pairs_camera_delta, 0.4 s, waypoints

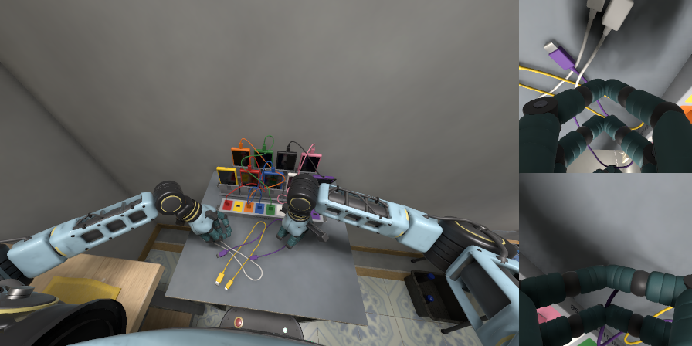R 112 202 558, 5 71 71, -73 51 -45, 0, tips 19 -4 106, 19 5 107, -19 6 109, -19 -5 108. L -119 195 570, 48 61 63, 7 -74 67, 0, tips 19 5 131, 19 -6 131, -19 -7 131, -19 5 131. Base. Camera 622, 0 -67 -75

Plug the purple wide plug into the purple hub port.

R: position x=+9 y=+3 z=+1 rotation rx=-0.7 ry=-7.0 rz=-7.8 thumb thumb_x=+0 thumb_y=+16 thumb_z=-16 index index_x=+0 index_y=-23 index_z=-29 middle middle_x=+0 middle_y=-24 middle_z=-31 ring ring_x=+0 ring_y=+24 ring_z=-30 | L: position x=+52 y=+44 z=-24 rotation rx=+9.0 ry=-0.2 rz=+35.5 thumb thumb_x=+0 thumb_y=-3 thumb_z=-2 index index_x=+0 index_y=+6 index_z=-2 middle middle_x=+0 middle_y=+5 middle_z=-2 ring ring_x=+0 ring_y=-6 ring_z=-2 | base forward=+0 left=+0 turn_left=+0.0
